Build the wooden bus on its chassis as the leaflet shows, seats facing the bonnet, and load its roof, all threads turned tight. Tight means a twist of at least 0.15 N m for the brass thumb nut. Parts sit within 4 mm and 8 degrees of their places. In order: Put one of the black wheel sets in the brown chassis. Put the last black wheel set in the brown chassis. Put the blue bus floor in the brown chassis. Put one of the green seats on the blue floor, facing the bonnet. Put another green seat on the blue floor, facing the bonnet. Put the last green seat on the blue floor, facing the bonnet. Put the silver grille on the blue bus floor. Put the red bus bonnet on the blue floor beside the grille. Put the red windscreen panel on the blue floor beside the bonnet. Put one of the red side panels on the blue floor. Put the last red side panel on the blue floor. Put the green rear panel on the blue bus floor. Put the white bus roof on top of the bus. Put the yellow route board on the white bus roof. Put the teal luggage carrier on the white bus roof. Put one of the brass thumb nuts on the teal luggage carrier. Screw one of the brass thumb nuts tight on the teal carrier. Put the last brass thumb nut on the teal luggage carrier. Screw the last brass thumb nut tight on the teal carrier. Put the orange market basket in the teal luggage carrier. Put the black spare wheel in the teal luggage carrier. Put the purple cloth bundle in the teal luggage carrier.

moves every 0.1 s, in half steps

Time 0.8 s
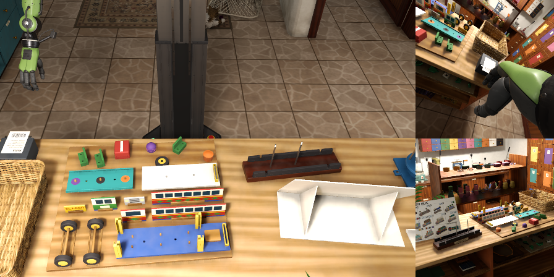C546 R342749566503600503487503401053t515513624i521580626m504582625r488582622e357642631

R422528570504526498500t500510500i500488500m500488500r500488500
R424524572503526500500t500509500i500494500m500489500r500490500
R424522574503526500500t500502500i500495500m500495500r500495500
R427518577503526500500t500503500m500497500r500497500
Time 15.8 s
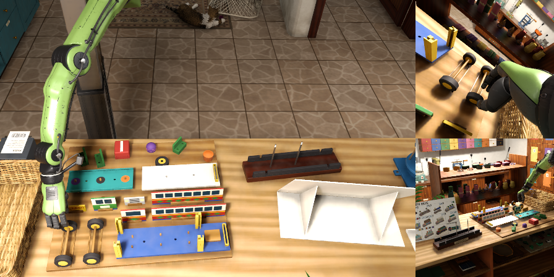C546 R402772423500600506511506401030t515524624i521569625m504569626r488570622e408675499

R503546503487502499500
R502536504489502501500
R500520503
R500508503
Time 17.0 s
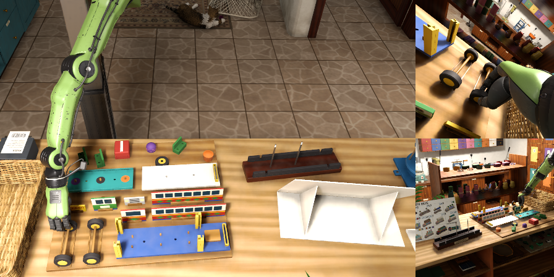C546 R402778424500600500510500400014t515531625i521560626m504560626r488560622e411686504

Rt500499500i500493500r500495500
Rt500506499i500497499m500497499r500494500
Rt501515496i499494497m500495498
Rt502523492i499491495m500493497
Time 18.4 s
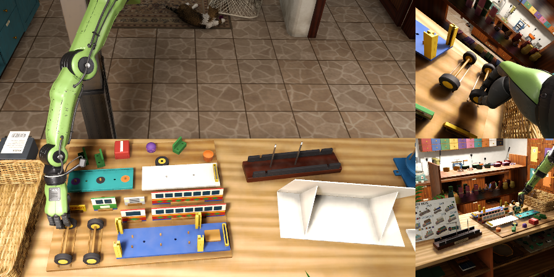C546 R402774423500600500510500400011t515534624i522559626m505560626r488552622e411682504

R499470502e500472500
hold
hold
hold
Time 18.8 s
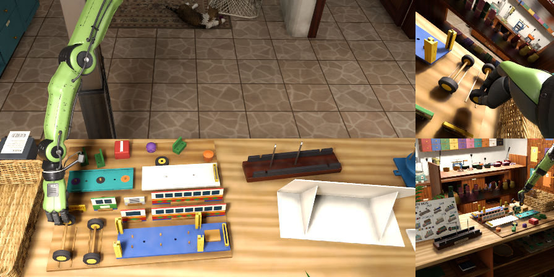C546 R402770424500600500510500400011t515534624i522559626m505560626r488552622e411678504

hold
hold
R503480497503498500500t502520493m500491496
R507460492508498499500
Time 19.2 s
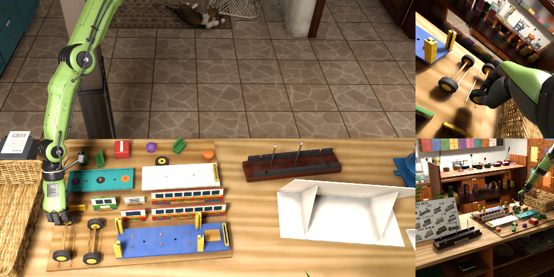C546 R402769423500600501510501401011t515534624i522559626m505560626r488552622e410676503

R519448482
R535450472500502503500
R561456458488502505500
R577464448476502506500
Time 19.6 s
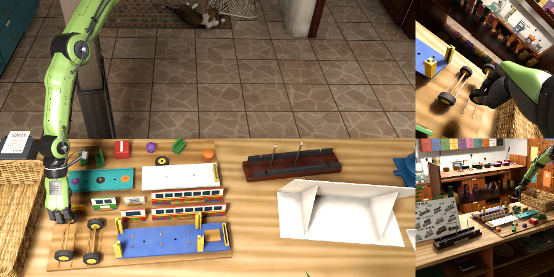C546 R409759417498600500510500400011t515534624i522559626m504560626r488552622e411663497

R583466445466504505500
R579466450462506507500
R584466462463504505500
R592466474467500501500
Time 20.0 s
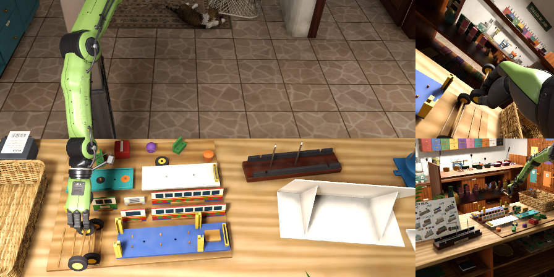C546 R424752407494597478507479403011t515534624i522559626m504560626r488552622e420659493

R600468486472498499500
R602472499479496497500
R599488520487494497500
R593504539495492496500
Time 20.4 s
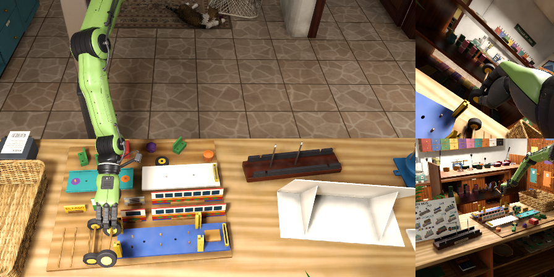C546 R445746405496592461509461408011t515534624i522559626m504560626r488552622e428656491

R589514557500490494500
R581516568504490495500
R572520579504490495500
R565520586504492498500
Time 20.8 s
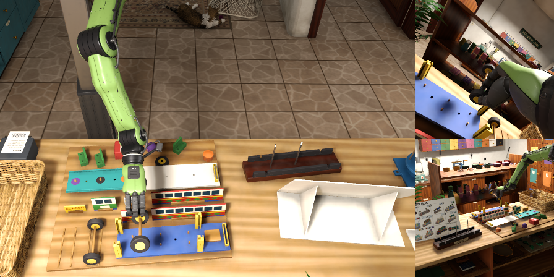C546 R463749418501592461514461409011t515534624i522559626m504560626r488552622e433654490

R557516593504492498500
R549512596503494500500
R542510601503494500500
R539508604506494500500
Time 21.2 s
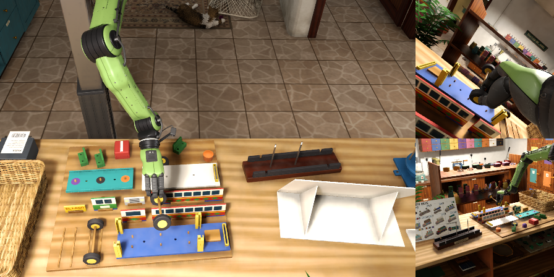C546 R476753440504593463518463409011t515534624i522559626m504560626r488552622e436653490

R537502604506492500500
R535500603508492499500
R532506603513490501500
R529512603517488502500
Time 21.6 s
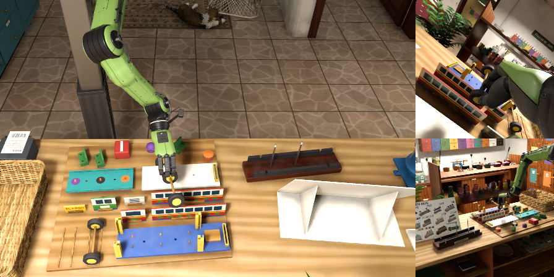C546 R483754463506595469524469408011t515534624i522559626m504559626r488552622e436654490

R529514603520488502500
R532514600521486500500
R538510600518488500500
R543502599514492499500t503520493i498486495m500490496
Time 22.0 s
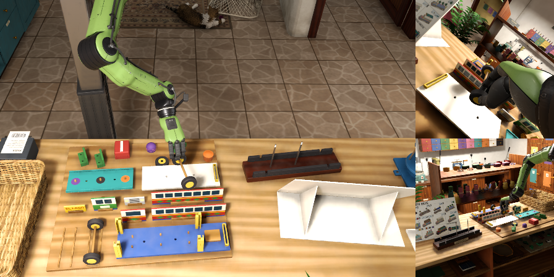C546 R490757485507598483533482407011t515534624i522559626m504559626r488552622e431662492

R552490596510496501500
R557478590506498502500
R562466584503500503500
R566452574502502504500
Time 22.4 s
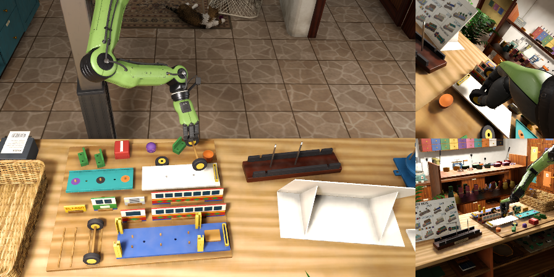C546 R499754502506599488534486407010t516533625i520559626m504558626r488552622e428681501

R567440564500504503500
R563432553499504504500
R551440536499502504500
R536454523500502503500
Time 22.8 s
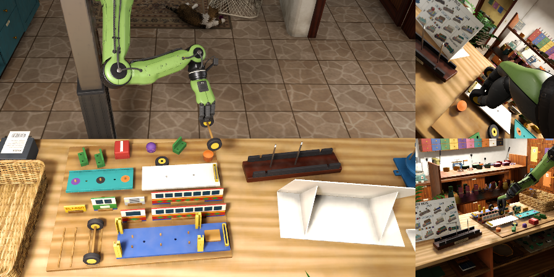C546 R513741515503599488532488406010t516533625i520559626m504558626r488552622e438693510

R518474510t501520493m501492496
R504490501500500500500
R498498499
hold
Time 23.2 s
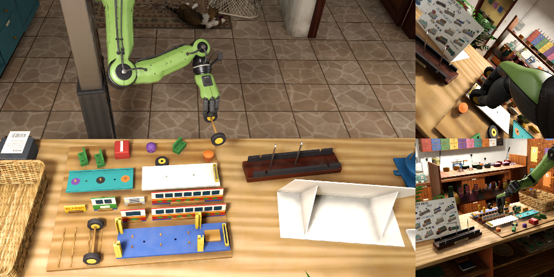C546 R516736517502599488532488406010t516533625i520559626m504558626r488552622e441695512

hold
Rt500520493 B506500498
B517500494
B531500489
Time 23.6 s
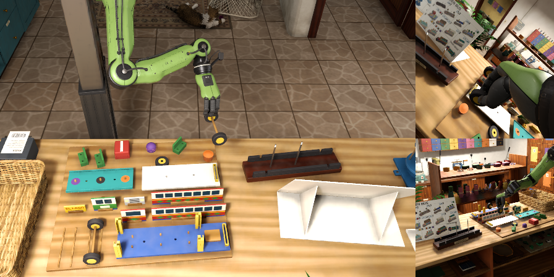C546 R517736517502599488532488406010t516533625i520559626m504558626r488552622e443695512

B542499485
B551499482
B558499480
B564499479
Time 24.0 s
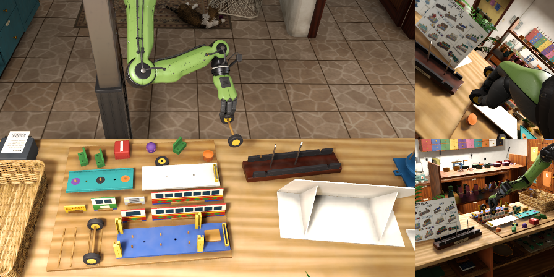C546 R531736516502599488528488405010t516533625i520559626m504558626r488552622e459695514

R498500499 B566498477
B566498477
Rt499519493 B563499479
B557499482
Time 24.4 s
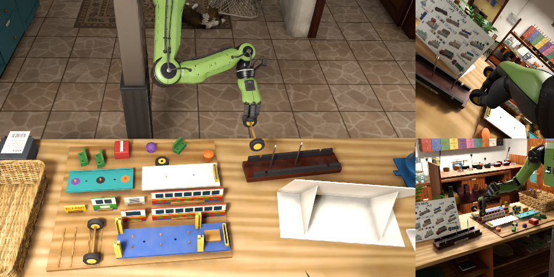C546 R555737512500599487520488403010t515533625i520559626m504558626r488552622e479695516

B550499483
B540499486
B529500491
B516500496
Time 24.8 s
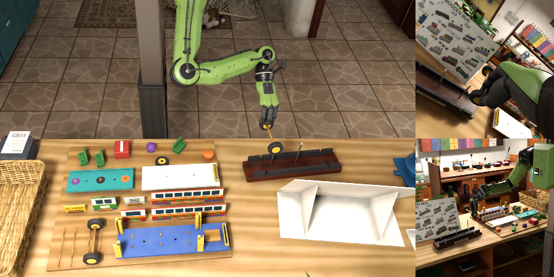C546 R567737509500599487516488402011t514533624i520559626m504559626r488552622e493695516

hold
R494496500
hold
hold
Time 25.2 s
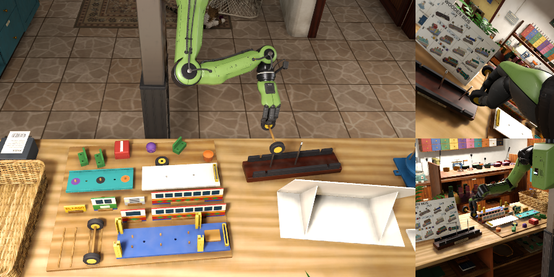C546 R568736509500599487516488402011t514533624i520559626m504559626r488552622e494695516

hold
R500524500503498500500
R491546498505498497500
R483554498507498495500
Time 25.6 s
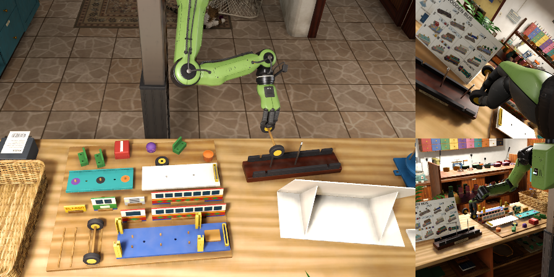C546 R568741509501599490517490402011t514533624i520559626m504559626r488552622e492695517

R484550500507498495500
R492532501
R499512502501498498500t502520493i500487495
R502500501
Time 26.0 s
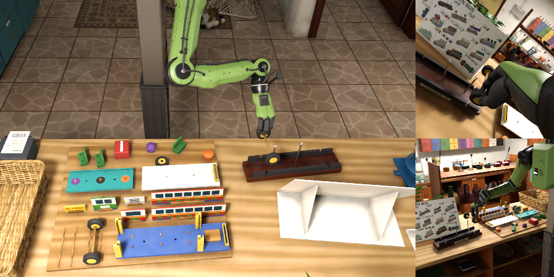C546 R566748509503600493518493402011t514533624i520559626m504559626r488552622e488695518

hold
hold
hold
R500502500
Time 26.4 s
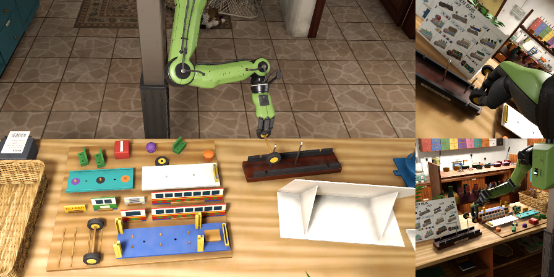C546 R566748509503600493518493402011t514533624i521558626m504559626r488552622e488695518

R500514500e500516500
R500532500e500534500
R500548500e502546501
R500556500e499550504
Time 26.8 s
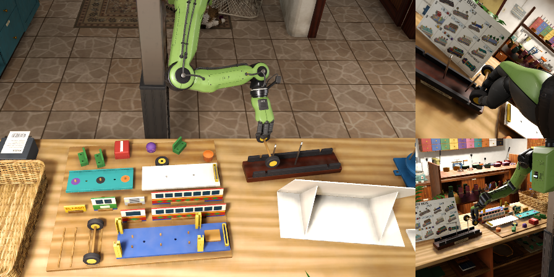C546 R566755509503600493518493402011t514533624i521558626m504559626r488552622e488701518

R502554501e499550504
R500548503e500548503
R500546503e502546501
R499544502e500544500
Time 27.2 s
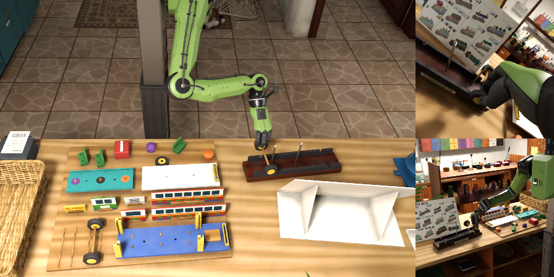C546 R566764509503600494518493402011t514533624i521558626m504559626r488552622e488712518

R500534500e503542497
R502516501e503526497
hold
R500498500
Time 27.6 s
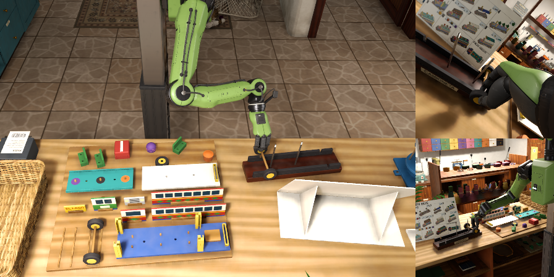C546 R566770509503600493518493402011t514533624i521558626m504559626r488552622e488717517

hold
hold
R498494499499502502500
R497486500
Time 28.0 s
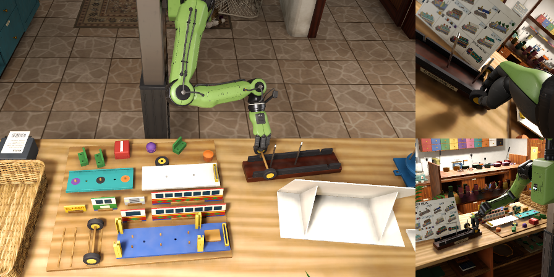C546 R566770509503600493518492402011t514533624i521558626m504559626r488552622e488717517

R499480502497502500500t503520493m500491495
R497482500496502502500
hold
R500496500
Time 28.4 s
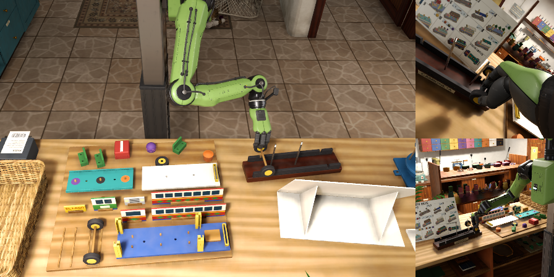C546 R566767509502600491517490402011t515533625i521558626m504558625r488552622e489717517

hold
hold
R500506500501496498500
R499512502501494498500
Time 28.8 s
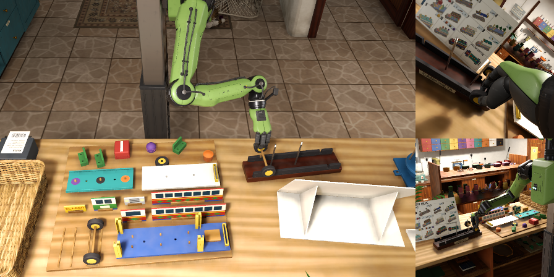C546 R566767509502600491518491402011t515533625i521558626m504558625r488552622e489716517

R499510502
R500504500500498500500
hold
hold
hold
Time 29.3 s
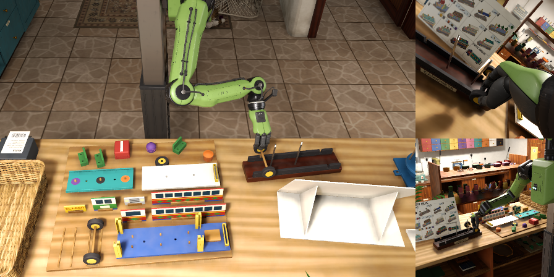C546 R566768509503600492520491402011t515533625i521558626m504558625r488552622e488716516

hold
R500502500
hold
R502504501
R500504503e498506499
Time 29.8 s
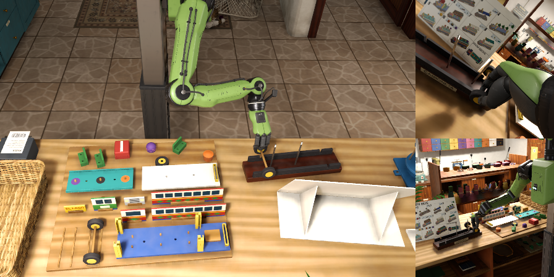C546 R566769509502600492520492402011t515533625i521558626m504558625r488552622e488716517

R499506502
R500508500
R500508500e500506500
R500508500e500510497
